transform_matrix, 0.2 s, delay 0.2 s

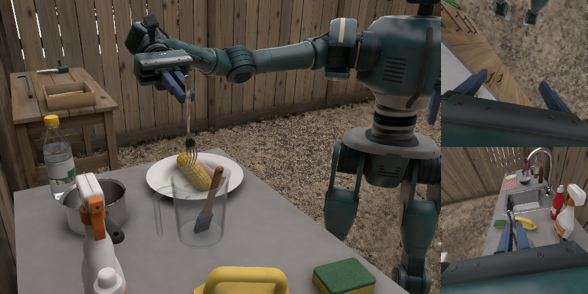R 587 -499 314, 59 71 -38, 77 -64 0, 9. L 382 45 250, 0 0 -100, 0 100 0, 110. Camera 1201 -253 502, -88 -25 -41, -28 96 1
right matrix: 0.246 0.766 0.593 0.587 0.288 -0.642 0.710 -0.499 0.926 -0.004 -0.379 0.314; gripper: 0.009
left matrix: -1.000 0.000 0.000 0.382 0.000 1.000 0.000 0.045 0.000 0.000 -1.000 0.250; gripper: 0.110

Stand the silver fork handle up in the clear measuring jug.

right matrix: 0.263 0.766 0.586 0.589 0.308 -0.642 0.702 -0.496 0.915 -0.004 -0.405 0.299; gripper: 0.000
